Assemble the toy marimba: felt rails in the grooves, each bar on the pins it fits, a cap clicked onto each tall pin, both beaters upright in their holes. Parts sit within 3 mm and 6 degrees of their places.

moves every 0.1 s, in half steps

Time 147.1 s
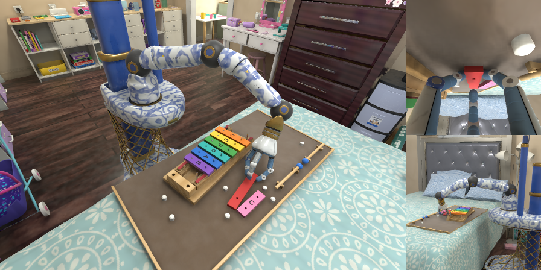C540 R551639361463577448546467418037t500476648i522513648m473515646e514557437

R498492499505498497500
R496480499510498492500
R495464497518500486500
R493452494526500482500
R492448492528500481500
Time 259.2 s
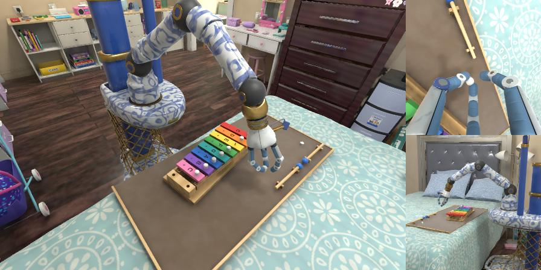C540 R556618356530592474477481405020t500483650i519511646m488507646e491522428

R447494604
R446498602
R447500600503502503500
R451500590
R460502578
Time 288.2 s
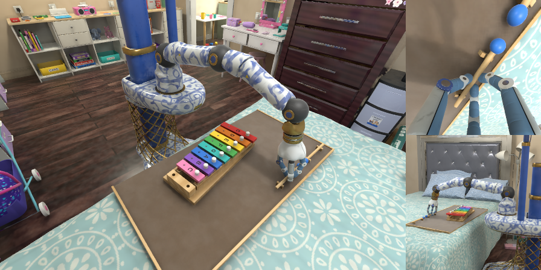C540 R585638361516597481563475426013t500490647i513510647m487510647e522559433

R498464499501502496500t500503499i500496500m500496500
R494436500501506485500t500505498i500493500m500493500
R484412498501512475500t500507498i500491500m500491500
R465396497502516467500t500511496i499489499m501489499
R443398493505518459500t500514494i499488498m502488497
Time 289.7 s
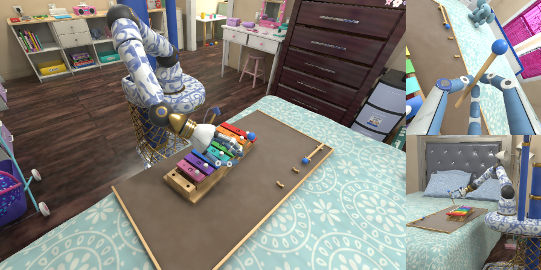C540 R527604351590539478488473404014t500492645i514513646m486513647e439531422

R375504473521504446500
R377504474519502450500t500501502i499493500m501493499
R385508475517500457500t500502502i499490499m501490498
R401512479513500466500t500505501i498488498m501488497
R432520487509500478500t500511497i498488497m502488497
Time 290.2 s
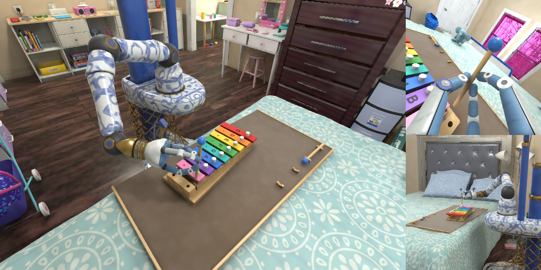C540 R497605345598505479480496402014t500485651i514507647m486507647e421551420

R462526492505498487500t500518492i497491496
R484520496t500522487i497494496m503493497
hold
R500500500501502498500t500508494i500502500m501503500
Rt500511492i501501501m501503500
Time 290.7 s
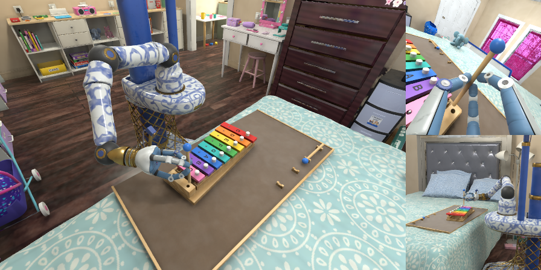C540 R492608344598500480480499402013t500488649i513509646m486508647e419557420

R500500500t500514491i501499501
Rt500516490i501495500m501497499
R498504499t500515492i500490499m501491498
R496508499t500514494i499486497m501484497
R496510499
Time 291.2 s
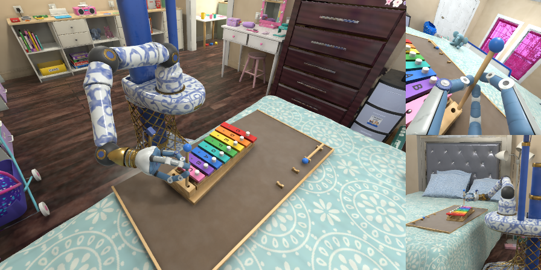C540 R492609344598500480480500402014t500493645i515512648m487514647e419558419

R496510499
R497510497
R497510497
R498508499
R500506500
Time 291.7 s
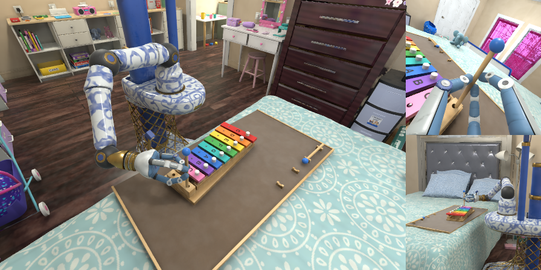C540 R491612343598500480480500402014t500491647i514511648m486511648e419561419

R500504500
R500504500
R500506500
R500508500
R500498500t500502499i498496498m500496499
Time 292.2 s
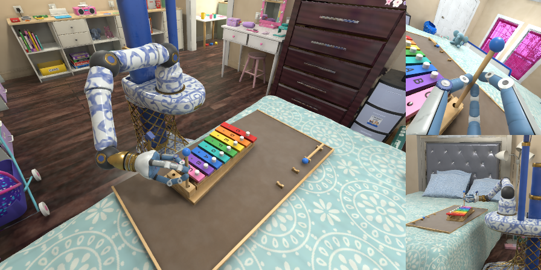C540 R491613343598499480480500402014t500490647i515510648m487511648e419562419

Rt500504499i496494497m499493498
Rt500506498i496492496m499490497
R500500500t500510496i496491495m500488496
Rt500514493i496490495m500487496
Rt500518490
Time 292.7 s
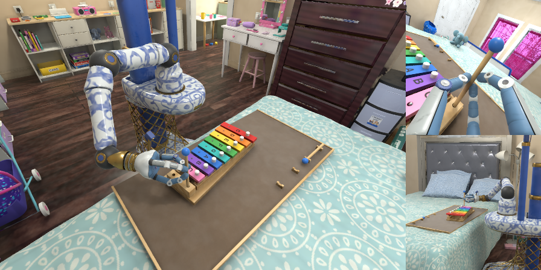C540 R491612343598500480480500402013t500487649i513508646m486507646e419561419

R500498500
R500492500
hold
R500494500
hold
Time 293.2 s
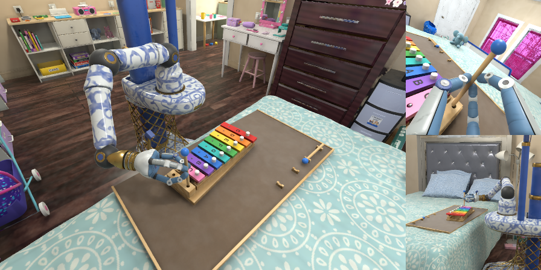C540 R491611343598500480480500402013t500488648i512509645m485507646e419560419

hold
hold
R501502498
R500502494
R500504494
hold
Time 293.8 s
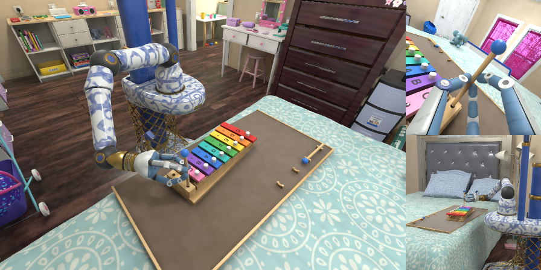C540 R491612342598500480480500402013t500488648i512509645m485507646e420561418

R500504500
R500504500
R500506500
R500506500
R500506500
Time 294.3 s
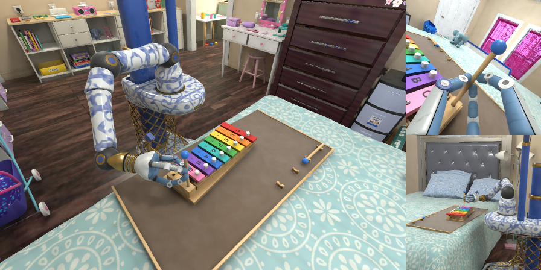C540 R491613342598500480480500402013t500488648i512509645m485507646e420562418

R499508502497500501500
R501510503496500500500
R500510504496500500500
R500510504494500500500
R499510504494500500500
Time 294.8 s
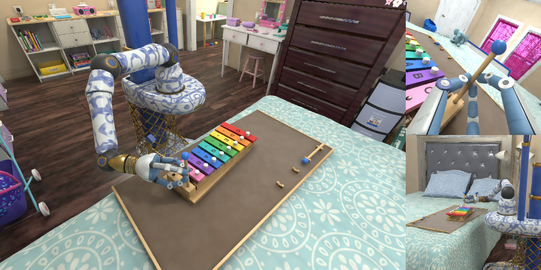C540 R491615343598499480480497402013t500488648i512509645m485507646e419564418

R499510504496500500500
R500510504496500500500
R501510503496500500500
R502510501
R502510501
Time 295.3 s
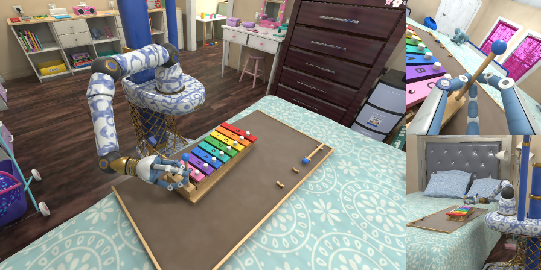C540 R491618344598499480480492402013t500488648i512509645m485507646e419566418

R500510500
R500508500
hold
hold
hold
Rt500502499i501499501m501500500
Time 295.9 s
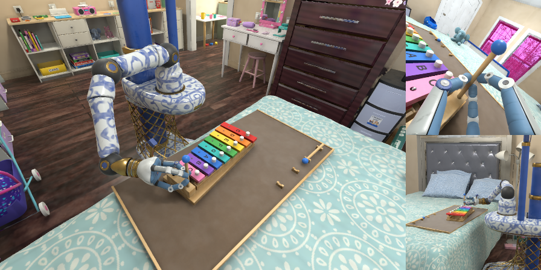C540 R491620344598499480480492402013t500488648i512509645m485507646e419568418

Rt500500501i499500500m501500500
R501500498t500499500i501500500m499500500
Rt500499499i501500499m498500500
Rt500499499i503501500m497500500
Rt500498499i503501500m496501500
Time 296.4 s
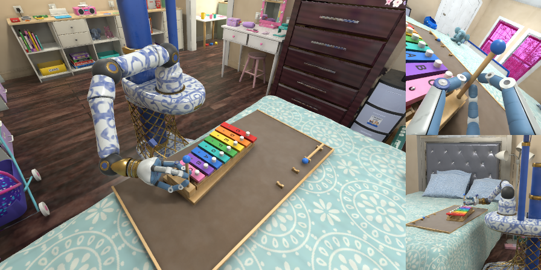C540 R491620344598499480480492402018t500485649i514510646m484508646e419568418

Rt500489498i509504500m492505500
Rt500486498i512505501m490507500
Rt500490499i510504501m493505501
Rt500496500i505502501m497502501
Ri500499500m501500500
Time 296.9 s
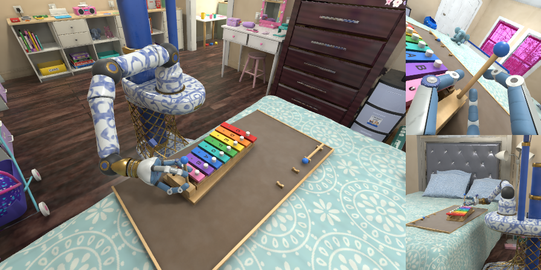C540 R491620344598499480480492402041t500472647i525515646m475514647e419568418

Rt500501500m502499500
hold
R498500499
hold
hold
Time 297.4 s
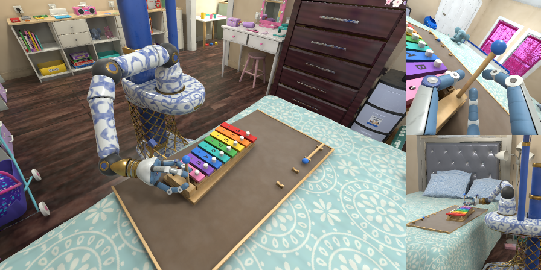C540 R491620343598499480480492402039t500473647i524514646m476513647e419568418

R496498499
R485498499
R471500497
R455502495
R455496504
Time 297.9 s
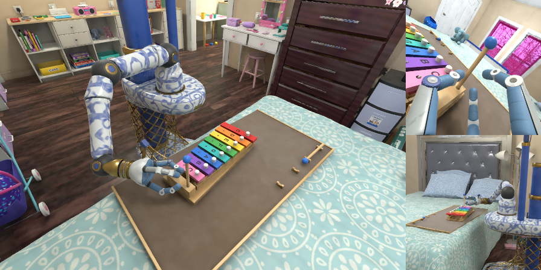C540 R484620343598499480480492402039t500473647i524514646m476513647e418569418

R472488522502500501500
R489476545507500503500
R501464571517500506500
R523458584524500511500
R557462584528500515500
